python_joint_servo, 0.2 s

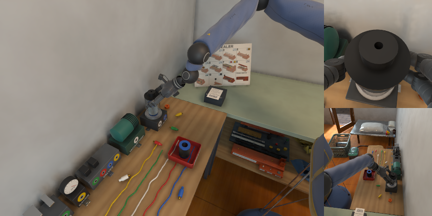R joints 108 29 -118 114 -47 -36 -117, 879 -29 174, 71 18 -68, 24 -97 0, 76, tips 0 -52 176, 15 46 178, -15 47 178. Torso joints 679. Camera 399 528 725, 46 -61 -64, -82 -57 -5
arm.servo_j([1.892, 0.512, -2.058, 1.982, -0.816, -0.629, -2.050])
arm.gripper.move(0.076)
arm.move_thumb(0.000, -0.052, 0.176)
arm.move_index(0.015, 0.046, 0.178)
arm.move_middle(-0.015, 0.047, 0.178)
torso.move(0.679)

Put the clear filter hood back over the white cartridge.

arm.servo_j([1.879, 0.512, -2.061, 1.978, -0.803, -0.638, -2.060])
arm.gripper.move(0.061)
arm.move_thumb(0.000, -0.032, 0.174)
arm.move_index(0.015, 0.030, 0.176)
arm.move_middle(-0.015, 0.030, 0.176)
